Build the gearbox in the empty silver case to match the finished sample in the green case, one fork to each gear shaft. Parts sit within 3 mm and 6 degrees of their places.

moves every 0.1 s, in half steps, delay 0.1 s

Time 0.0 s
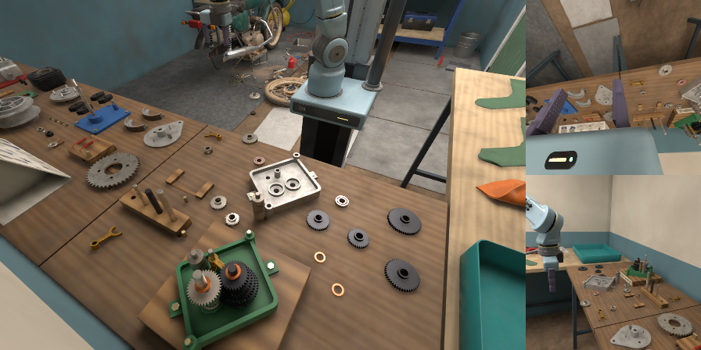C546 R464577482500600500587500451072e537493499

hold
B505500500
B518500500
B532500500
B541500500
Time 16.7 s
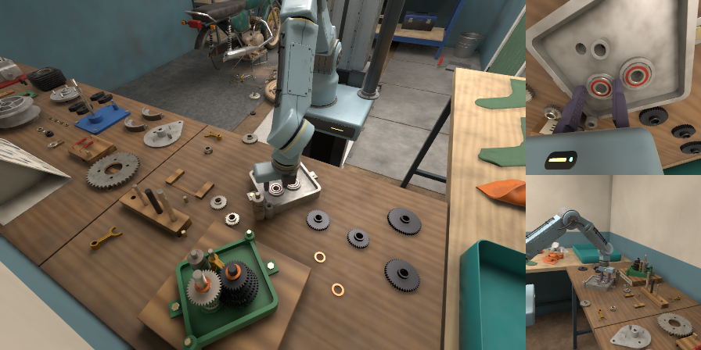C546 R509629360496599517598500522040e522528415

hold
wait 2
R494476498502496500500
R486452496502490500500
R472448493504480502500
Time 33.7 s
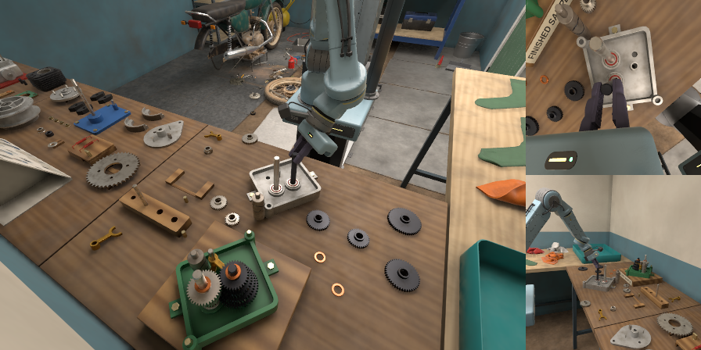C546 R515607364447582479462499592014e536507433

R500524500
R502518500
R502510500
R500504500
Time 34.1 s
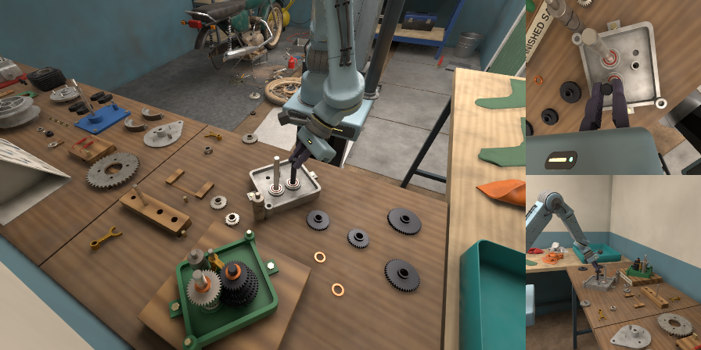C546 R515612364447582479462499592014e536509430

hold
hold
hold
R500500500500500500510
R500500502500500500506
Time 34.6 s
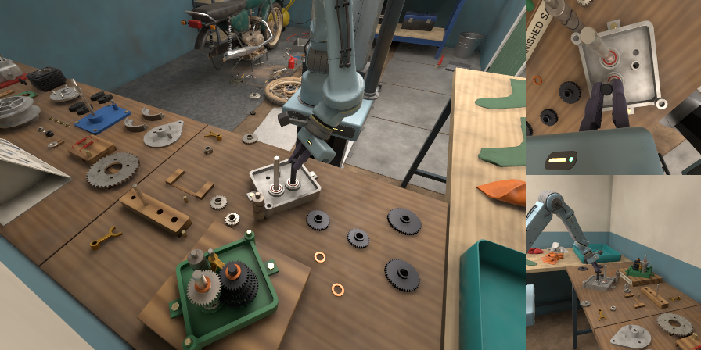C546 R514612364447582479462499592014e536510430

hold
hold
hold
hold
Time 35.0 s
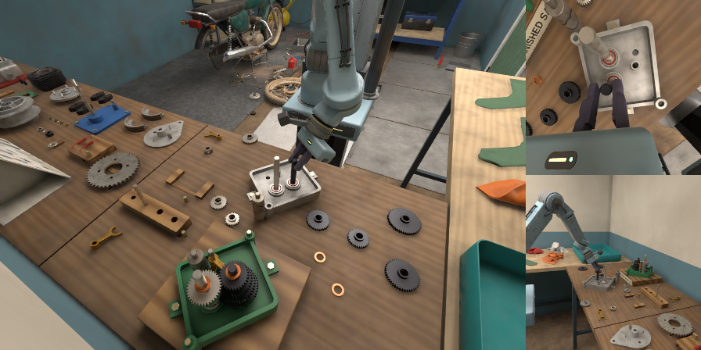C546 R514612364447582479462499592020e536510430

hold
R500474500500500500508
R502446500
R516434495
R534444487500502502500
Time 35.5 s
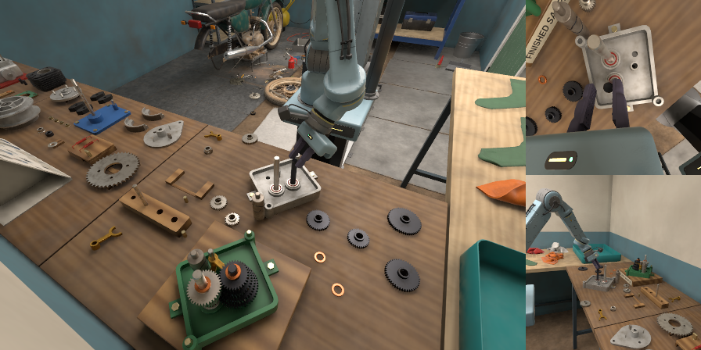C546 R514608364447582479462499592026e537507433

R559482474498506502500
R579520467498506502500
R587540463500506504500
R589542463498506504500
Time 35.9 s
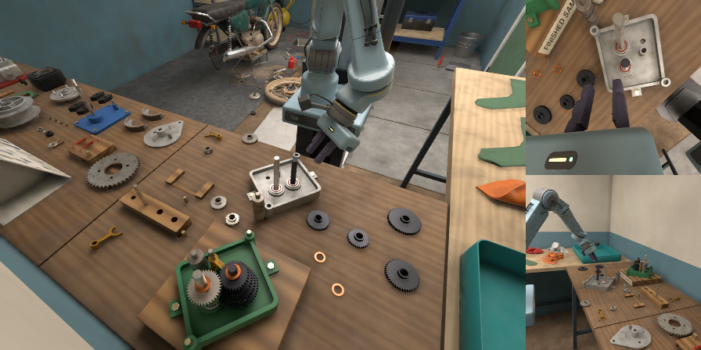C546 R527602359445581480465499594028e543508431

R589542463498506502500
R587542463498506502500
R587544465498506504500
R589544465498506504500
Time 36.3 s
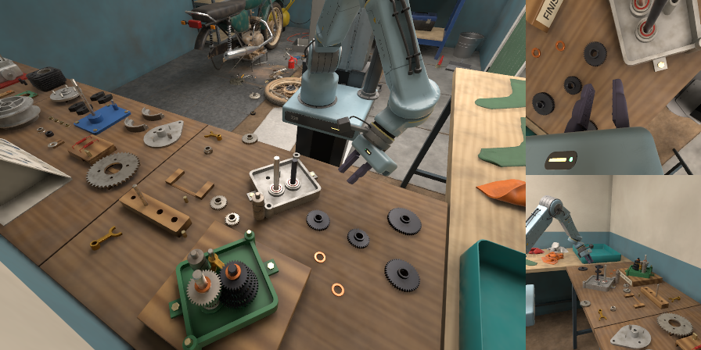C546 R546611351443580482469499595028e553517418

R589542465498506502500e552560450
R585542465498508502500
R587544463500506502500
R587542465500506504500
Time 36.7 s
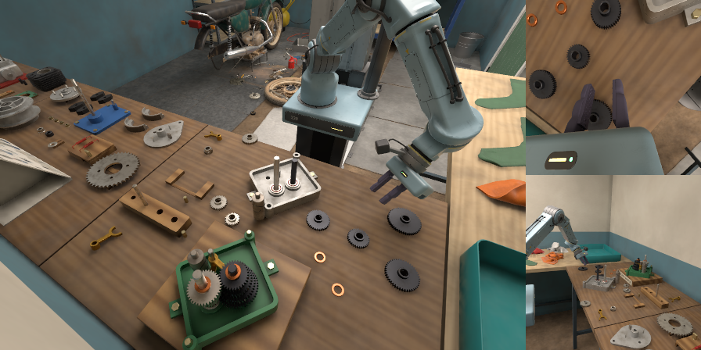C546 R565620343440578484475500597028e565530408

R567532472
R547524480498502502500
R524512491498502500500
R508504498
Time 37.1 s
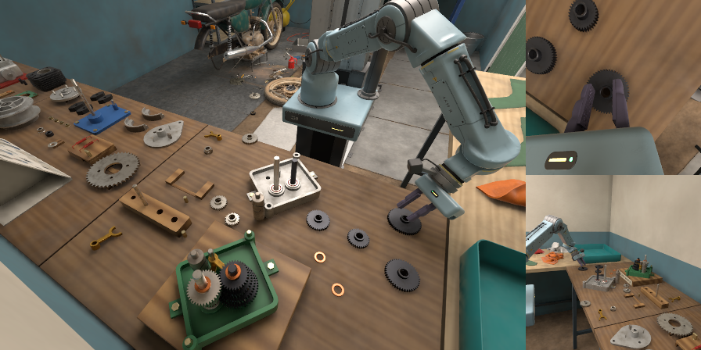C546 R581628337437577486478499598028e578543402

hold
hold
R500508498
R498514496
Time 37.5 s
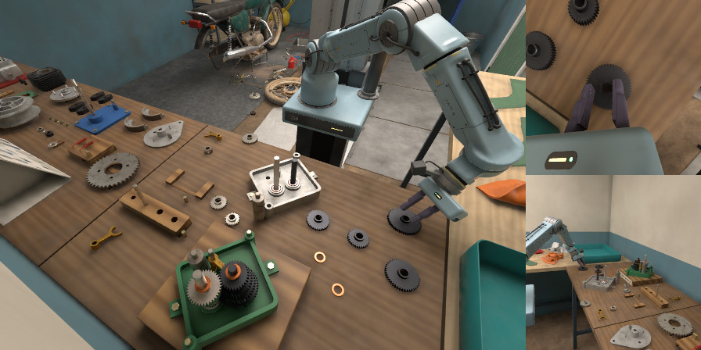C546 R582628336437577486478500598028e578544401

R498516496
R500512500
R500510500
R500508500
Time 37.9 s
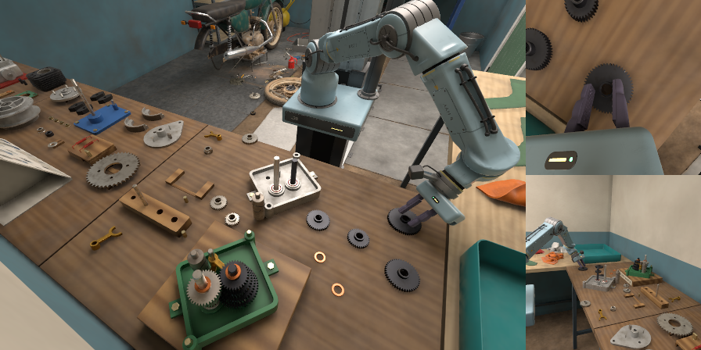C546 R582631336437577486478500598028e578546400

R500506500
hold
R500500500
hold
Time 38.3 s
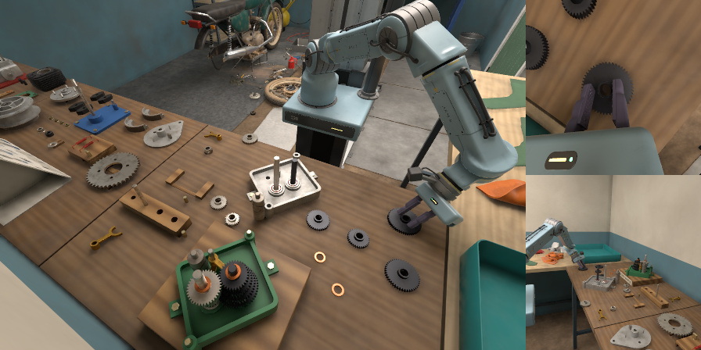C546 R582633336437577486478500598028e579546400

R500500500500500500472
hold
hold
hold
hold
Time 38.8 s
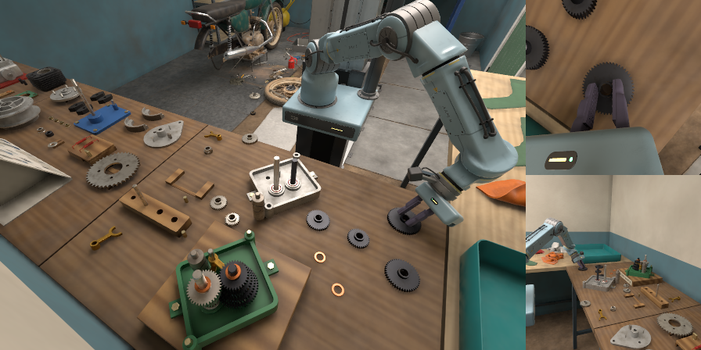C546 R582633336437577486478500598022e579546400

hold
R488478506
R472458513
R451444520
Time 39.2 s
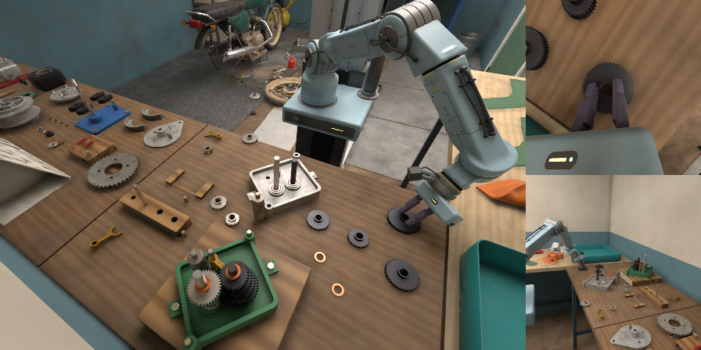C546 R581631336437577486478500598022e578545401

R435442526e449436528
R425444532e443436532
R423450534
R421456535
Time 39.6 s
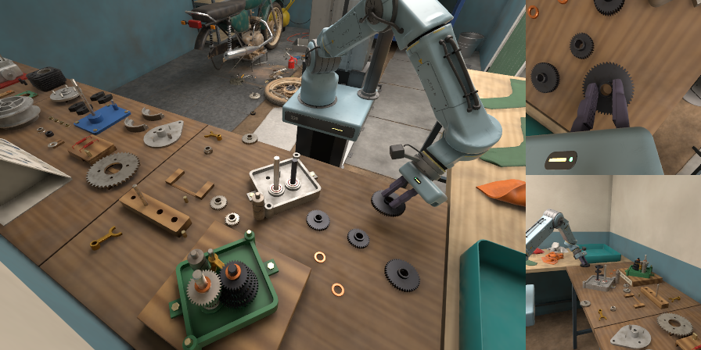C546 R567619342438577486478500598022e568531407

R421458533
R417456535
R419456535
R421458535
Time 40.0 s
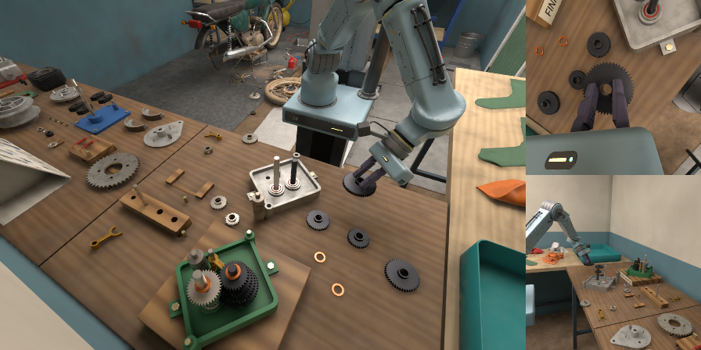C546 R549610350438577486478500598022e557519416

R419458535500498502500
R419460535
R417462535500500500500
R415476535
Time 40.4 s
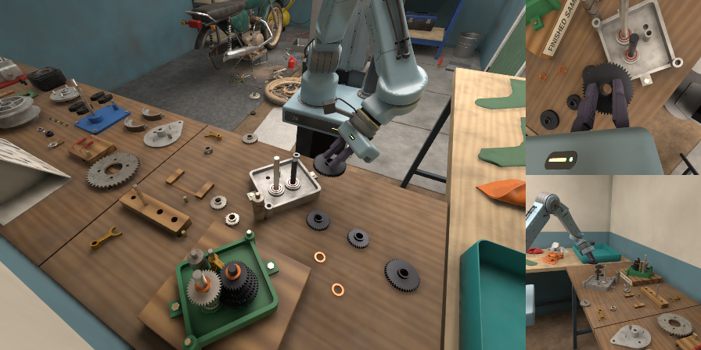C546 R532601358437577485477500597022e549510427

R421494535
R443516524e470496509
R470530513
R490524504
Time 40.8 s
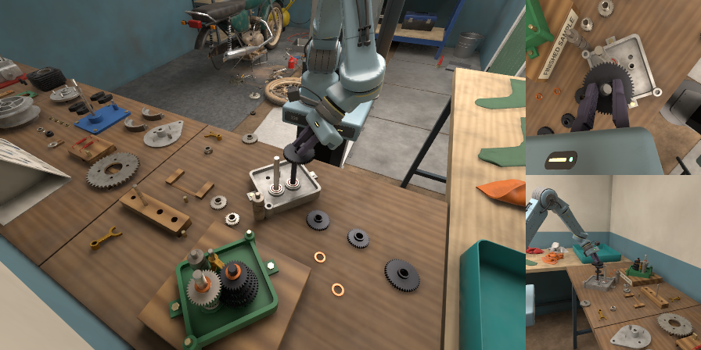C546 R515599365438577486477500597022e542506433

hold
hold
R502500500
hold
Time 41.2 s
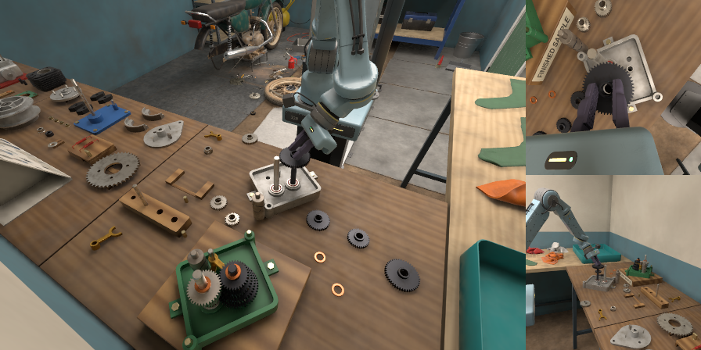C546 R514603365438577486478500597022e541507432

R502502500
R500504500
R500508500
R500510500
